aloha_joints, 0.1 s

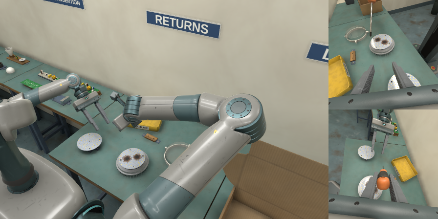R joints 120 25 -105 130 -106 44 39, 498 84 284, 34 56 -75, 94 -25 23, 33. L joints 55 63 -51 99 -62 82 -69, 540 290 134, -12 -70 -70, -99 16 0, 56. Torso joints 664. Base. Camera -49 -470 968, 65 42 -63, 54 -84 -1
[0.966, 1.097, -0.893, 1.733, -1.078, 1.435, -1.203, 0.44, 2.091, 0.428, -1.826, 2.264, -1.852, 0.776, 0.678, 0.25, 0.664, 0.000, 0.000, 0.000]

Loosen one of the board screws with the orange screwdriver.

[0.967, 1.097, -0.894, 1.735, -1.083, 1.433, -1.200, 0.44, 2.071, 0.332, -1.774, 2.226, -1.855, 0.942, 1.224, 0.00, 0.664, 0.000, 0.000, 0.001]
